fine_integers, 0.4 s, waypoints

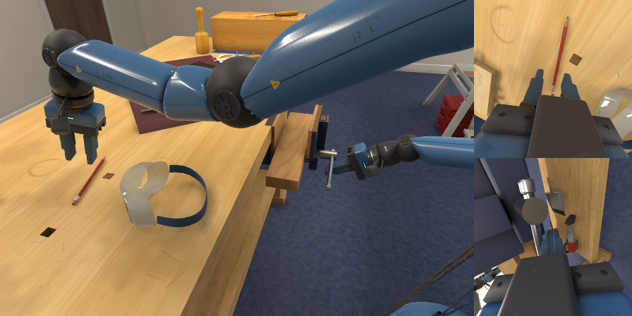R 523 7 673, 61 61 -50, -36 -36 -86, 0. L 604 649 897, 17 18 -97, -47 -85 -24, 34. Camera -47 595 1253, 75 -36 -56, -45 -89 -3
52285,651,67263,-19714,8201,-4708,0,60446,64931,89707,-28205,7490,-1829,3383

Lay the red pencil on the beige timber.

54184,-1322,74447,-17896,7441,-5294,47,60403,64988,89656,-28202,7499,-1846,3383
